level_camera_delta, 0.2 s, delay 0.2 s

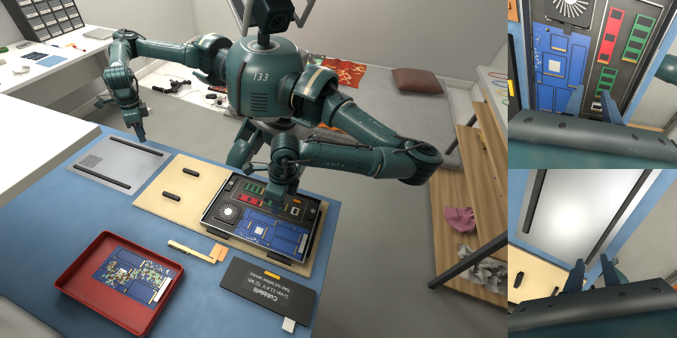R -385 545 671, 0 100 -1, -36 1 93, 30. L 70 578 405, 0 100 0, 39 0 92, 32. Base. Camera 637, 0 73 69, 100 0 0

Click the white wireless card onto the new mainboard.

R500500500 L554513501 B500500500
